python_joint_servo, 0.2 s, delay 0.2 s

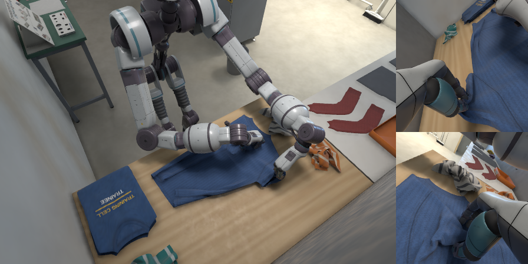R joints 57 15 -46 96 55 -77 -29, 644 115 831, 0 0 -100, 18 98 0, 50, tips 22 23 153, 30 94 155, 6 94 154. L joints 70 17 -27 66 64 -86 -67, 856 114 882, 11 2 -99, -9 100 1, 0, tips 21 -47 154, 29 -65 155, 5 -61 155. Torso joints 491. Base. Camera 1043 -495 1971, -46 32 -83, 57 82 0
right.servo_j([1.003, 0.264, -0.802, 1.671, 0.963, -1.345, -0.513])
right.gripper.move(0.050)
right.move_thumb(0.022, 0.023, 0.153)
right.move_index(0.030, 0.094, 0.155)
right.move_middle(0.006, 0.094, 0.154)
left.servo_j([1.221, 0.295, -0.469, 1.155, 1.109, -1.496, -1.163])
left.gripper.move(0.000)
left.move_thumb(0.021, -0.047, 0.154)
left.move_index(0.029, -0.065, 0.155)
left.move_middle(0.005, -0.061, 0.155)
torso.move(0.491)
base.move(0.000, 0.000, 0.000)

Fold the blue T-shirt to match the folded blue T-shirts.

right.servo_j([1.024, 0.263, -0.775, 1.715, 0.968, -1.400, -0.473])
right.move_index(0.030, 0.093, 0.155)
left.move_thumb(0.024, -0.079, 0.141)
left.move_index(0.029, -0.042, 0.145)
left.move_middle(0.007, -0.051, 0.149)
